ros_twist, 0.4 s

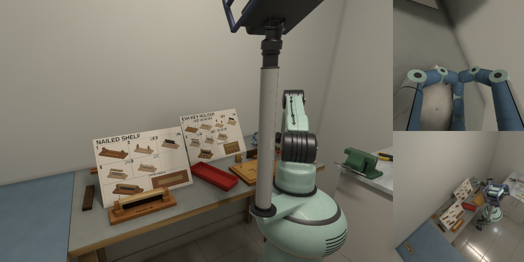R 595 -325 32, 91 28 -31, 40 -79 46, 0, tips 0 -8 133, 7 3 134, -6 3 133. Base. Camera -519 683 634, 84 -41 -35, -44 -90 0

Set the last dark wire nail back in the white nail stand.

twist: {linear: {x: -0.004, y: -0.002, z: -0.001}, angular: {x: 0.00, y: 0.00, z: 0.00}}
gripper: {position: 0.000}
thumb: {thumb_x: 0.000, thumb_y: 0.000, thumb_z: 0.000}
index: {index_x: 0.000, index_y: 0.000, index_z: 0.000}
middle: {middle_x: 0.000, middle_y: 0.000, middle_z: 0.000}
cmd_vel: {linear: {x: 0.000, y: 0.000}, angular: {z: 0.000}}
